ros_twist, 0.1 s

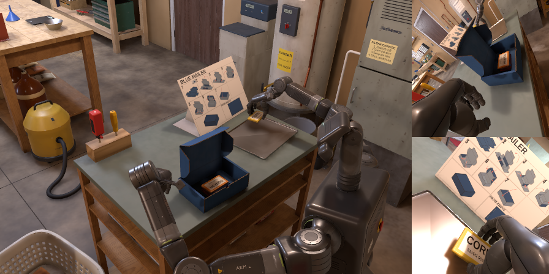R 632 -540 934, 2 1 -100, 100 8 2, 54, tips 16 11 124, 20 80 125, 4 80 125, -13 79 122, -28 76 109. L 566 244 1009, 9 -8 -99, -35 93 -11, 24, tips 15 -27 125, 21 -66 126, 4 -66 126, -13 -67 122, -28 -69 109. Base. Camera -87 936 1874, 48 -68 -55, -81 -58 2

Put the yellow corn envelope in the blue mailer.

right_twist: {linear: {x: -0.003, y: 0.001, z: 0.009}, angular: {x: 0.00, y: 0.00, z: 0.00}}
right_gripper: {position: 0.039}
right_thumb: {thumb_x: 0.000, thumb_y: 0.000, thumb_z: 0.000}
right_index: {index_x: 0.000, index_y: 0.000, index_z: 0.000}
right_middle: {middle_x: 0.000, middle_y: 0.000, middle_z: 0.000}
right_ring: {ring_x: 0.000, ring_y: 0.000, ring_z: 0.000}
right_little: {little_x: 0.000, little_y: 0.000, little_z: 0.000}
left_twist: {linear: {x: 0.000, y: 0.000, z: 0.000}, angular: {x: 0.00, y: 0.00, z: 0.00}}
left_gripper: {position: 0.024}
left_thumb: {thumb_x: 0.000, thumb_y: 0.000, thumb_z: 0.000}
left_index: {index_x: 0.000, index_y: 0.000, index_z: 0.000}
left_middle: {middle_x: 0.000, middle_y: 0.000, middle_z: 0.000}
left_ring: {ring_x: 0.000, ring_y: 0.000, ring_z: 0.000}
left_little: {little_x: 0.000, little_y: 0.000, little_z: 0.000}
cmd_vel: {linear: {x: 0.000, y: 0.000}, angular: {z: 0.00}}
